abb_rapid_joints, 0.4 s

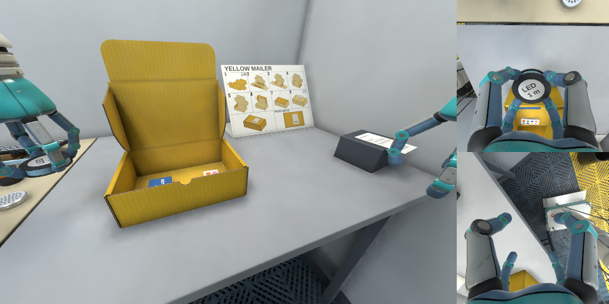R joints 56 77 -57 130 -94 86 122, 346 -302 949, 0 1 -100, -55 84 0, 88, tips 0 -51 123, 51 0 123, 0 51 123, -50 0 123. L joints 45 64 -39 119 -101 100 122, 395 306 943, 1 -1 -100, 42 91 0, 49, tips 0 30 123, 32 0 122, 0 -32 123, -28 0 123. Torso joints 464. Base. Head 0 29. Camera 167 0 1084, 88 0 -48, 0 -100 0
T_ROB_R: MoveAbsJ [56.1,77.2,-56.7,130.4,-94.2,86.2,121.7], vmax, fine, tool0;
T_ROB_R: g_MoveTo 88.3;
T_ROB_R: Set_thumb [0.0,-51.0,122.8];
T_ROB_R: Set_index [50.6,0.0,123.2];
T_ROB_R: Set_middle [0.0,50.7,122.8];
T_ROB_R: Set_ring [-50.5,0.0,122.9];
T_ROB_L: MoveAbsJ [45.1,64.2,-39.2,118.9,-101.4,99.9,122.0], vmax, fine, tool0;
T_ROB_L: g_MoveTo 48.8;
T_ROB_L: Set_thumb [0.0,30.2,122.8];
T_ROB_L: Set_index [31.8,0.0,122.5];
T_ROB_L: Set_middle [0.0,-32.1,122.8];
T_ROB_L: Set_ring [-28.1,0.0,122.7];
Set_torso [464.0];
Set_base [0.0,0.0,0.0];
Set_head [0.1,28.7];

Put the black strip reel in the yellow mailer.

T_ROB_R: MoveAbsJ [56.1,77.2,-56.7,130.4,-94.2,86.1,121.6], vmax, fine, tool0;
T_ROB_R: g_MoveTo 88.6;
T_ROB_R: Set_thumb [0.0,-50.9,122.8];
T_ROB_R: Set_index [51.6,0.0,122.8];
T_ROB_R: Set_middle [0.0,51.4,122.9];
T_ROB_R: Set_ring [-50.5,0.0,122.6];
T_ROB_L: MoveAbsJ [58.0,51.0,-53.1,123.6,-101.6,100.4,143.8], vmax, fine, tool0;
T_ROB_L: g_MoveTo 34.2;
T_ROB_L: Set_thumb [0.0,20.9,120.0];
T_ROB_L: Set_index [18.9,-1.0,119.4];
T_ROB_L: Set_middle [2.0,-16.0,117.8];
T_ROB_L: Set_ring [-14.3,-1.0,118.5];
Set_base [-0.1,0.0,0.0];
Set_head [-0.1,28.6];
